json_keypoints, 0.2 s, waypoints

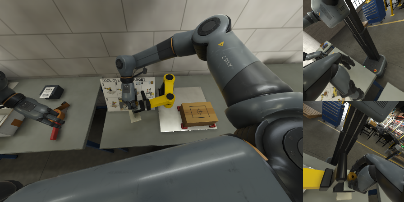R 429 11 326, 2 -13 -99, -94 33 -6, 19, tips 15 29 123, 25 67 124, 6 63 123, -13 40 60. L 397 422 354, -2 -1 -100, 51 86 -2, 77, tips 17 0 124, 28 -93 125, 6 -93 125, -13 -41 66. Base. Head -13 58. Camera 118 -15 829, 52 -12 -85, -22 -98 0
{"right": {"points": [427.4, 27.0, 445.2, 447.7, 4.6, 327.4, 410.9, 17.6, 325.1], "thumb": [15.4, 29.2, 123.3], "index": [25.3, 66.5, 124.1], "middle": [5.6, 63.1, 122.9], "ring": [-13.3, 40.4, 59.5]}, "left": {"points": [399.0, 423.6, 473.6, 421.6, 463.9, 352.6, 372.3, 380.3, 354.5], "thumb": [17.0, 0.3, 123.6], "index": [27.8, -93.2, 124.8], "middle": [5.6, -93.4, 124.6], "ring": [-13.2, -40.7, 66.3]}, "base": [0.0, 0.0, 0.000], "head": [-0.221, 1.014]}

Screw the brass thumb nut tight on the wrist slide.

{"right": {"points": [428.6, 26.6, 446.1, 437.0, 0.7, 328.6, 424.0, 21.4, 325.7], "thumb": [19.2, 50.3, 116.1], "index": [24.4, 54.6, 120.5], "middle": [5.6, 56.8, 120.4], "ring": [-13.3, 41.4, 57.5]}, "left": {"points": [398.5, 423.3, 472.8, 421.2, 463.6, 352.0, 371.1, 380.7, 353.7], "thumb": [16.9, 0.0, 123.6], "index": [28.2, -94.0, 124.7], "middle": [5.6, -93.8, 124.5], "ring": [-13.4, -40.8, 65.8]}, "base": [0.0, 0.0, 0.001], "head": [-0.214, 1.011]}
